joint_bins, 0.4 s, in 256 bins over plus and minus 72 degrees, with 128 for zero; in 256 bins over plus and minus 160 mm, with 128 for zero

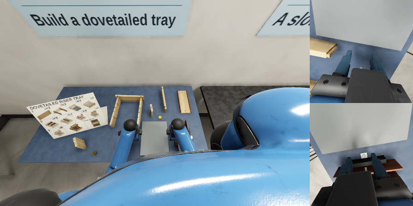R joints -2 -29 129 2 -100 -70, 258 -202 70, 0 3 -100, 95 -30 -1, 50. L joints -34 -7 113 2 -105 -73, 333 38 71, -1 -3 -100, -96 29 0, 50. Torso joints 763. Base. Camera 97 -22 855, 51 -17 -84, -31 -95 0

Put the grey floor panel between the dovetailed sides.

128 128 114 128 142 127 136 128 127 115 128 142 128 136 128 128 128 128
